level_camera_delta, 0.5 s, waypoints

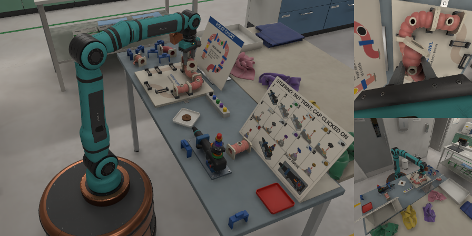R 60 863 1534, 1 100 -1, -74 0 -67, 39. Base. Camera 1848, 0 63 78, 100 0 0

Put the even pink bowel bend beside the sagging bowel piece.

R460530640501453501490
